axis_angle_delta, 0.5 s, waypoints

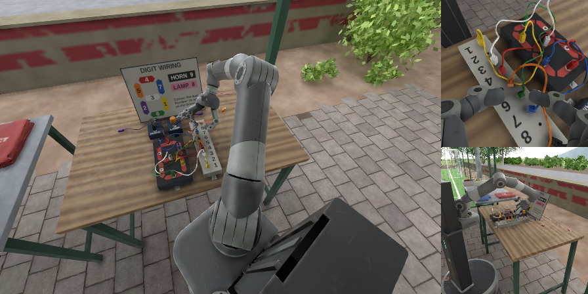R 518 -211 925, -32 63 -71, 88 48 4, 33, tips 0 -26 158, 30 124 157, 0 31 161, -30 125 156. Base. Head -41 53. Camera -3 108 1559, 46 -39 -80, -65 -76 0

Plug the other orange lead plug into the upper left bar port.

position: 4.6 -7.1 8.1; rotation: 0.02 -0.02 -1.00 33.2; gripper: 2.4; thumb: 0.0 0.0 0.0; index: 0.0 0.0 0.0; middle: 0.0 -0.8 0.0; ring: 0.0 -0.1 0.1
base: 0.0 0.0 0.0
